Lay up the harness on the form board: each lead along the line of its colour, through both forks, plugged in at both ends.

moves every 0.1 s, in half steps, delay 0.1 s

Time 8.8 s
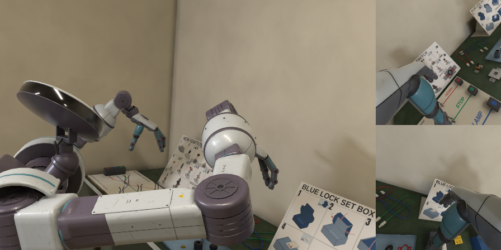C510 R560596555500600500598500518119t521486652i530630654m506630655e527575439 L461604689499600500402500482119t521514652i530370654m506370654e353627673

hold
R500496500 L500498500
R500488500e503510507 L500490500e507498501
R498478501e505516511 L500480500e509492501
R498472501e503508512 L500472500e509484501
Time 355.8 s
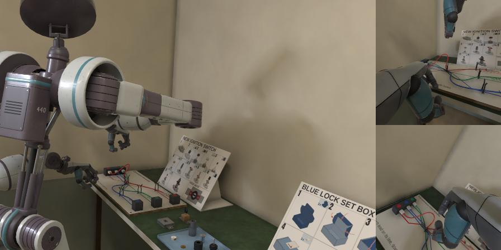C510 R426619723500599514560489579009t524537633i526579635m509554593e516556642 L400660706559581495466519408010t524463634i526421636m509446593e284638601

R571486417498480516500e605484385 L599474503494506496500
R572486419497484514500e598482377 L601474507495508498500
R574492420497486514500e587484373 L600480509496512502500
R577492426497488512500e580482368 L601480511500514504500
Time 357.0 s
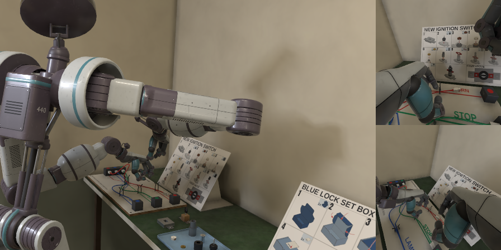C510 R477615673475596509544503590009t524537633i526579635m509554593e554542556 L468650706539589478443505418010t524463634i526421636m509446593e335643647

R587504439498502505500 L580524494499508513500e546466576
R589504440498504505500 L559536494499506509500e527472558
R589502440498506505500 L533538495e509484531
R588502441499508503500 L511530500500500500500
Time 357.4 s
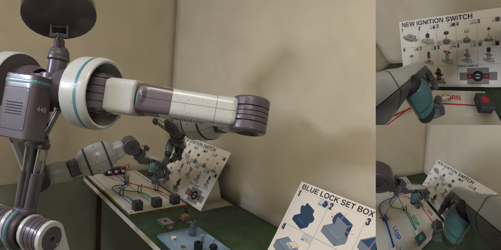C510 R496616659471595508546506589009t524537633i526579635m509554593e551537530 L481657705531592476439500421010t524463634i526421636m509446593e343636661

R587504443499508503500 L502516499
R587506445499508503500
R582506452499508503500
R570506459498508501500
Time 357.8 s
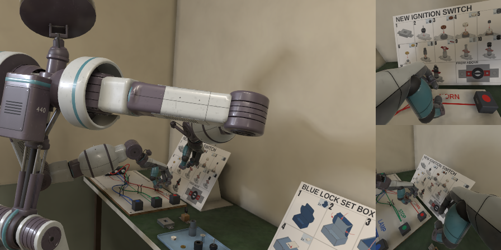C510 R515617648470595510551507586009t524537633i526579635m509554593e544533511 L482659705531592477439500421010t524463634i526421636m509446593e343637660

R550506470498506501500
R533504481500504500500
R516502491
hold
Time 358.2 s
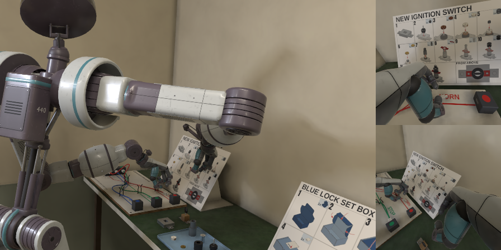C510 R522618643470595511554508584009t524537633i526579635m509554593e541532505 L482659705531592477439501421010t524463634i526421636m509446593e343637660

hold
L502514499
L504526498
L505532496
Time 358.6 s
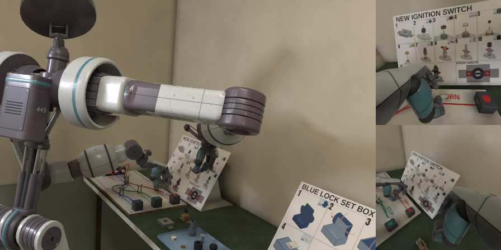C510 R522618643470595511554508584009t524537633i526579635m509554593e542532505 L482662705531592476439500421010t524463634i526421636m509446593e343637659

L505530496
L505528496
L505522496
L505512496
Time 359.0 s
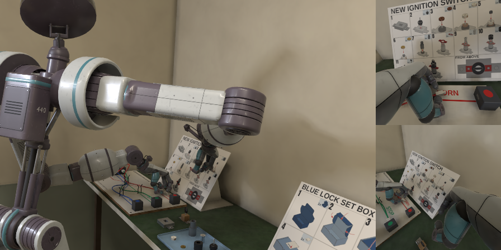C510 R522618643470595511554508584009t524537633i526579635m509554593e542532505 L483667704531592476439500421010t524463634i526421636m509446593e343638657

L502506499
hold
hold
Lt499497501i500504500
Lt499496501i500505500
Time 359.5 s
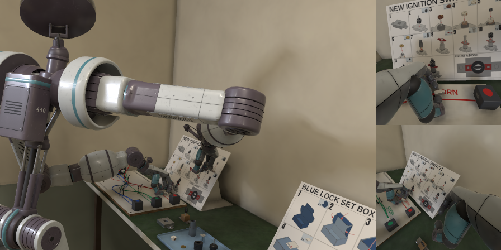C510 R522618643470595511554508584009t524537633i526579635m509554593e542532505 L483668704531592476439500421009t524463633i526421636m509446593e343638657

Li501505500
Lt500497500i501505500
Li501505500
Lt499497500i500505500
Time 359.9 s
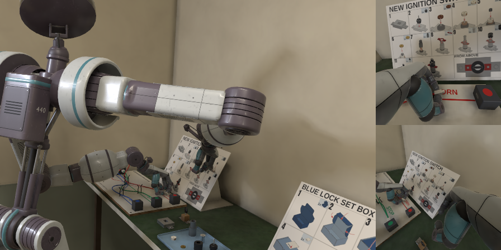C510 R522618643470595511554508584009t524537633i526579635m509554593e542532505 L483668704531592476439500421002t525459633i527427636m509446593e343638657

Li500505500
Lt499500500i500502499m500500499
Lt500497498i501503497m500500497
Lt500495497i501505496m500501496
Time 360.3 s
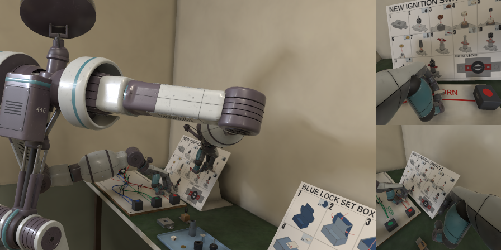C510 R522618643470595511554508584009t524537633i526579635m509554593e542532505 L483668704531592477439500421000t525458632i527430635m509446592e344638657

Lm500500496
Lt500494499i501506498m500500496
Lm500500496
Li501506497m500500496
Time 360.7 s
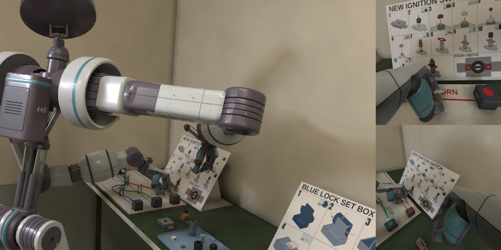C510 R522617643470595511554508584009t524537633i526579635m509554593e542532505 L483668704531592477439501421000t525457632i527431635m509446587e344638657

Lm500500496
hold
Lm500500496
hold
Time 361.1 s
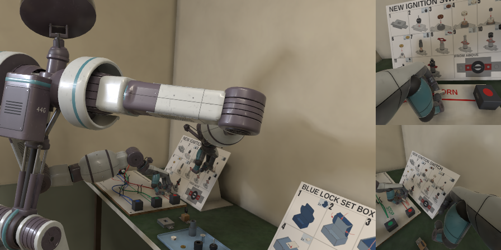C510 R522618643470595511554508584009t524537633i526579635m509554593e542532505 L483668704531592477439500421000t525457632i527431635m509446583e343638657

hold
L501500497500502500500t501490496i502510495m500499499
L501496493500506500500t501488495i502512493
L502494490500508500500t501489496i502511494m500499499
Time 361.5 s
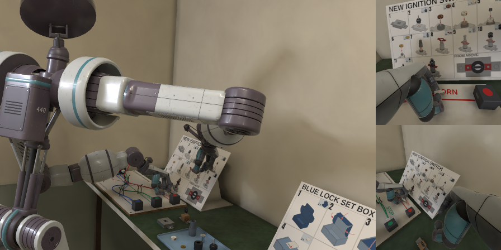C510 R522618643470595511554508584009t524537633i526579635m509554593e542532505 L483668703531592476438500421000t524457632i527431636m509445580e343638657

L501496491500508500500t501493498i502508496m500499499
L500498489500508500500t501495498i502507497
L501500487500508500500
L503498486500510500500
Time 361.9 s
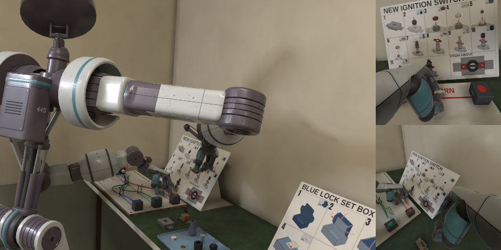C510 R522617643470595511554508584009t524537633i526579635m509554593e542532505 L484667701529592474433501426000t524457633i528431636m509444579e343637659

L502500484500510500500i500507496
L502500484500510500500
L503500481497510499500
L504498483499512498500
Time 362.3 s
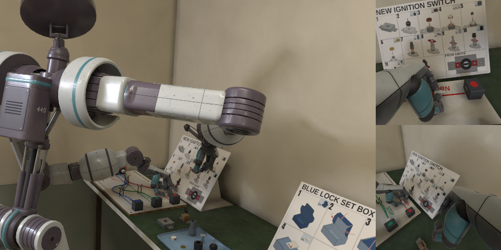C510 R522618643470595511554508584009t524537633i526579635m509554593e542532505 L484667698527592473428500430000t524457633i527431636m509444579e342637660

L504500483500512500500
L504500483500512500500
L503502481498510501500
L503502481498510501500
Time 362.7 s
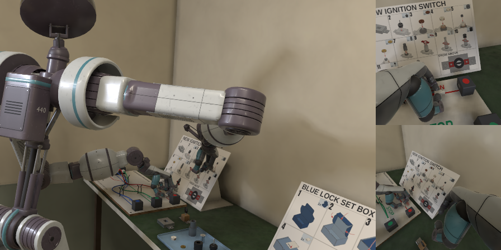C510 R522618643470595511554508584009t524537633i526579635m509554593e542532505 L485667694525592470422501437000t524457633i527431636m509444579e342636662

L504502483500510500500
L503504486500508500500
L502508488500506500500
L499506494500504500500
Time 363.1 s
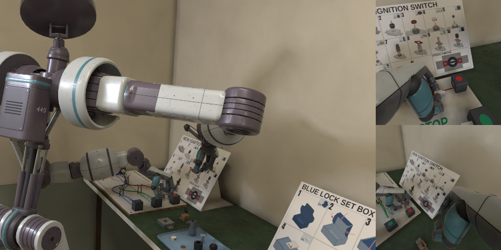C510 R522618643470595511554508584009t524537633i526579635m509554593e542532505 L485668690522592468418500443000t524457633i527431636m509444579e342635662

L499502498
Lt501494498i501506497
Lt501493498i501507496
Lt501492497i501508495
Lt501490497i502510495
Lt501489496i502511494
Lt502488495i503512493
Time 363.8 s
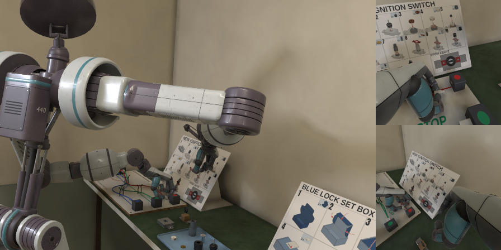C510 R522618643470595511554508584009t524537633i526579635m509554593e542532505 L485668690522592468418500443000t524457633i527431636m509444579e342635663

Lt502490496i502510494
Lt500497499i500504498
Lt499501500i498500500
Lt500501500i500499500
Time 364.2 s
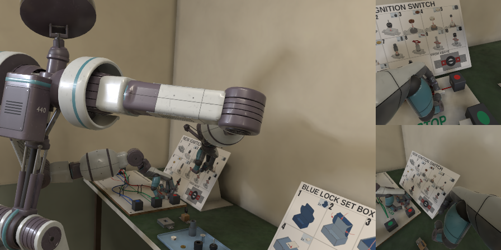C510 R522618643470595511554508584009t524537633i526579635m509554593e542532505 L485668690522592468418500443000t524457633i527431636m509444579e342635663

Lt500502500i500499500
Li500499500
Lt500504500i499497500
Lt500508501i499491499m500501504
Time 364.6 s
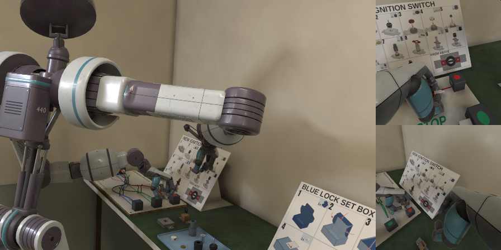C510 R522618643470595511554508584009t524537633i526579635m509554593e542532505 L485668690522592468418500443002t524459632i527429636m509444579e342635663

Lt500512502i498485499m500500507
Lt500513501i498484499m500500507
Lt499513501i499493500m500500507
Lt499510500i500500501m500501506
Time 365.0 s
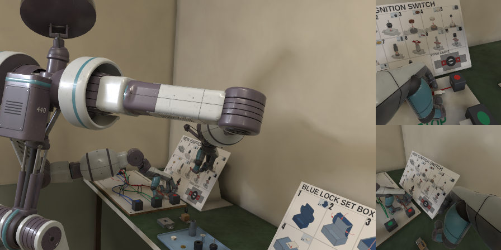C510 R522618643470595511554508584009t524537633i526579635m509554593e542532505 L485668690522592468418500443021t525470633i525413635m509445586e342635663

Li500503500m500501506
Lt499499501
Lt500495501i500501500
hold
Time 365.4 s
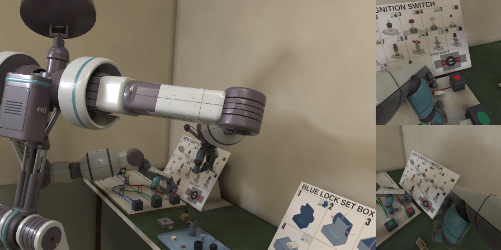C510 R522618643470595511554508584009t524537633i526579635m509554593e542532505 L485668690522592468418500443025t524476633i525415635m509446593e342635663

Lt500495500
Lt499498500i500501500
Lt500494499i501506498m500500498
Lt500490497i502510496m500501496
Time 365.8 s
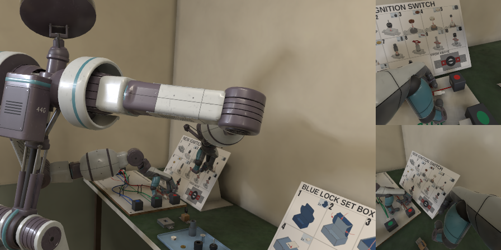C510 R522618643470595511554508584009t524537633i526579635m509554593e542532505 L485668690522592468418500443019t525471633i526417635m509446592e342635663

Lt500490497
Lt499501501i499494502m500500502
hold
hold
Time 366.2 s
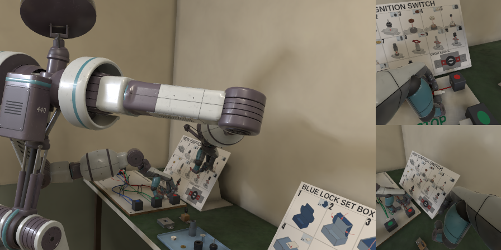C510 R522617643470595511554508584009t524537633i526579635m509554593e542532505 L485668690522592468418500443013t525465632i526417634m509446592e342635663

Lt499504502
hold
L500500500t500503501
L499492503t500503501
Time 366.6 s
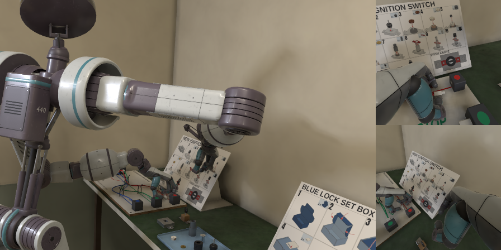C510 R522618643470595511554508584009t524537633i526579635m509554593e542532505 L485668690522592468418500443016t524467633i525415635m509446593e342635663

L496482506
L493474509t499500500
L492472512t500499500
L492476512
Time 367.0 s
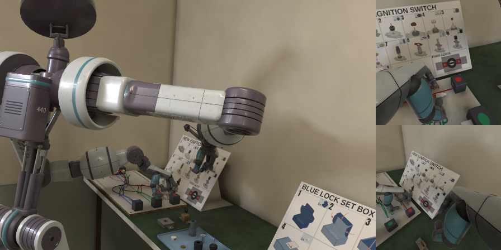C510 R522617643470595511554508584009t524537633i526579635m509554593e542532505 L484664691522592468418500443019t524470634i525415635m509446593e341634665

L494482511
hold
hold
hold
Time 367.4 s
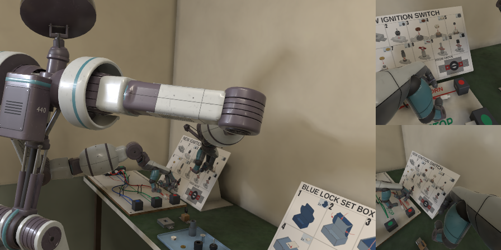C510 R522618643470595511554508584009t524537633i526579635m509554593e542532505 L483660693522592468418500443018t524469634i525415635m509446593e341633666

L500500500
L498496501t500498499i500502500
L497484503t500499499i500501500
L491468508500498500500t501495498i501505498m500500498
L475452517503494501500t500498500i500501500m500500501e481486521
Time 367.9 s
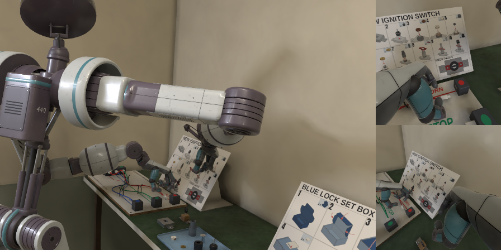C510 R522618643470595511554508584009t524537633i526579635m509554593e542532505 L483658693522592468418500443016t524468633i526416635m509446593e340633667

L456442530503490503500t500497499i500503499m500500499e469484524
L442440542503488503500t500502501i500499501m500500501
L430444550503486503500t500501500i500501500
L425448554504484505500t500501501i500499501
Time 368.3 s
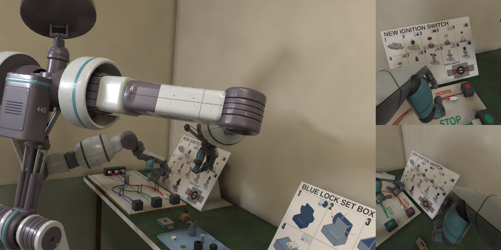C510 R522618643470595511554508584009t524537633i526579635m509554593e542532505 L472646701524593473423501436013t524466633i526419635m509446592e332629672

L423454555502484506500
L422458556503482507500
L420460556505482507500
L421462558505482507500
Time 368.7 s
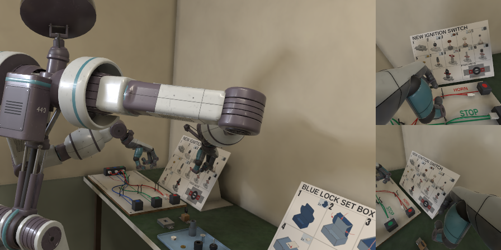C510 R522618643470595511554508584009t524537633i526579635m509554593e541532505 L453634715524595480433501426013t524466633i526418635m509446593e320625675

L421466558502484506500
L429470552502484506500
L438476544502486506500e461476515
L457480532502490506500
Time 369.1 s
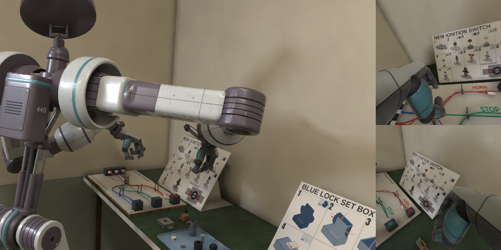C510 R522618643470595511554508584009t524537633i526579635m509554593e542532505 L438628726523596485443500418013t524466633i526418635m509446593e310621678

L472488521502494504500
L487496510
hold
hold
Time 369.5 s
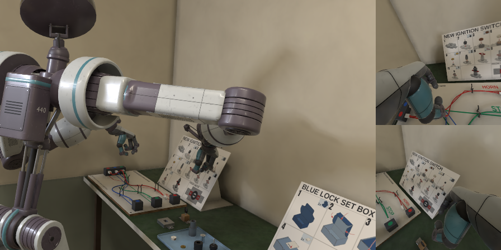C510 R522618643470595511554508584009t524537633i526579635m509554593e542532505 L434626729522597486445500417013t524466633i526418635m509446593e308619679

hold
hold
L513508490499504498500t500503500i500497500
L530516478498508496500
L548526464497514497500t500502500
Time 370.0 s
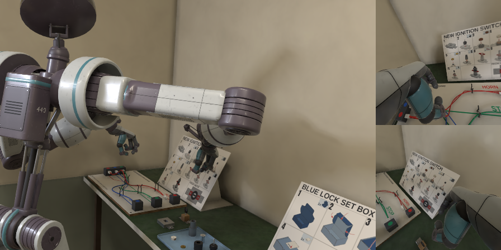C510 R522617643470595511554508584009t524537633i526579635m509554593e542532505 L436627728522596485443500418016t524467633i526417635m509446593e310620678

L561530454496518495500
L573536447495522493500
L578542443495524493500
L578544443494522492500
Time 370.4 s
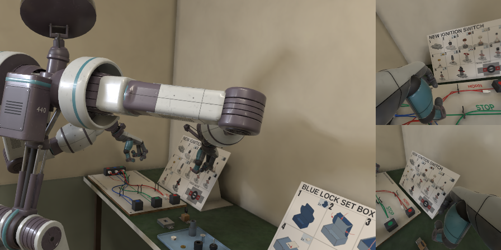C510 R522618643470595511554508584009t524537633i526579635m509554593e542532505 L450634717522595478432499427017t524468633i526415635m509446593e319624676

L573544442494522492500
L570544444495520493500
L567544447493520494500
L563546449493518494500
